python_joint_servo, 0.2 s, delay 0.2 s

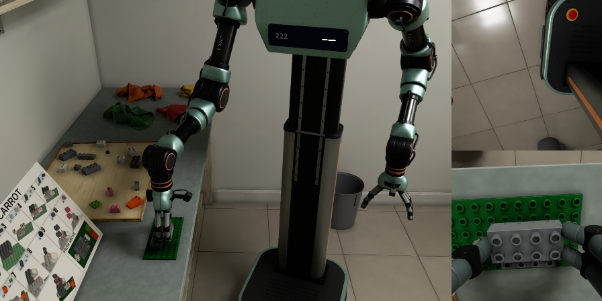R joints 16 7 66 7 -81 -23, 500 -294 862, 2 1 -100, 94 35 2, 57, tips 0 -38 145, 12 37 146, -12 37 146. L joints -52 13 102 11 -50 93, 66 302 787, 0 0 -100, 0 -100 0, 126, tips 0 75 145, 12 -74 147, -12 -74 147. Torso joints 915. Base. Camera 1361 258 1681, -81 -34 -49, -38 93 -2
right.servo_j([0.283, 0.123, 1.152, 0.130, -1.422, -0.406])
right.gripper.move(0.057)
right.move_thumb(0.000, -0.038, 0.145)
right.move_index(0.012, 0.037, 0.146)
right.move_middle(-0.012, 0.037, 0.146)
left.servo_j([-0.901, 0.226, 1.776, 0.185, -0.875, 1.626])
left.gripper.move(0.126)
left.move_thumb(0.000, 0.075, 0.145)
left.move_index(0.012, -0.074, 0.147)
left.move_middle(-0.012, -0.074, 0.147)
torso.move(0.915)
base.move(0.000, 0.000, 0.000)

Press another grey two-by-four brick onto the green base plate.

right.servo_j([0.312, 0.111, 1.039, 0.118, -1.338, -0.405])
right.gripper.move(0.043)
right.move_thumb(0.000, -0.009, 0.138)
right.move_index(0.012, 0.014, 0.141)
right.move_middle(-0.012, 0.014, 0.141)
